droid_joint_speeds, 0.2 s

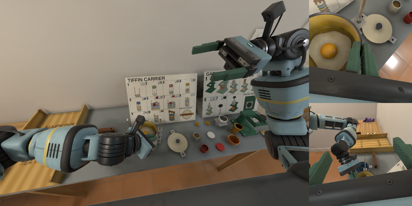R joints 70 40 -6 111 -56 79 -39, 430 -179 454, -2 99 -12, 99 4 17, 110. L joints 94 31 -94 131 -148 61 56, 392 -32 137, 41 -58 -70, -81 -58 1, 5. Torso joints 436. Base. Head -7 45. Camera 178 -10 570, 70 -9 -71, -13 -99 0

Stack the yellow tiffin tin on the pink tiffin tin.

[0.00, 0.00, 0.00, 0.00, 0.00, 0.00, 0.00, 0.00, -0.01, 0.01, 0.01, 0.00, -0.01, -0.03, 0.00, 1.00, 0.000, 0.000, 0.000, 0.00, 0.00, 0.00]
